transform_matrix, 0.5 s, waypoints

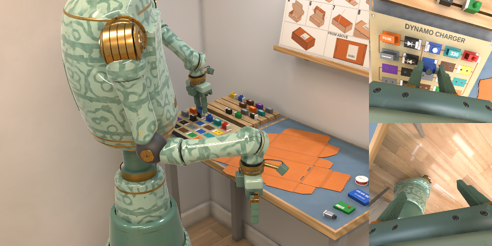R 361 -308 58, 0 0 -100, 0 -100 0, 110. L 224 386 64, 8 6 -100, 61 -79 0, 31. Base. Camera 248 -1554 927, -5 90 -43, 100 2 -7
right matrix: 1.000 0.000 -0.001 0.361 0.000 -1.000 0.001 -0.308 -0.001 -0.001 -1.000 0.058; gripper: 0.110
left matrix: 0.790 0.608 0.078 0.224 0.606 -0.794 0.057 0.386 0.097 0.002 -0.995 0.064; gripper: 0.031
base: 0.000 0.000 0.000

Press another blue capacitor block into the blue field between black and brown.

right matrix: 1.000 0.000 0.000 0.362 0.000 -1.000 0.001 -0.308 0.000 -0.001 -1.000 0.058
left matrix: 0.790 0.609 0.076 0.215 0.607 -0.793 0.056 0.379 0.094 0.002 -0.996 0.038; gripper: 0.001
